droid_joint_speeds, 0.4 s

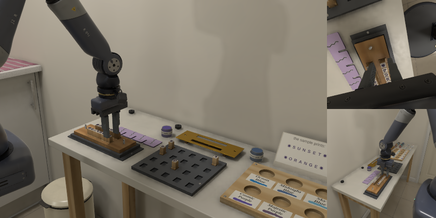R joints 5 40 106 0 34 77, 432 -34 63, 0 0 -100, -99 -14 0, 31. Torso joints 547. Camera -95 -801 493, 66 66 -36, 71 -70 1

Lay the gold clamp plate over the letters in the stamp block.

[0.26, 0.18, -0.60, 0.00, 0.42, -0.24, 0.20, 0.000]
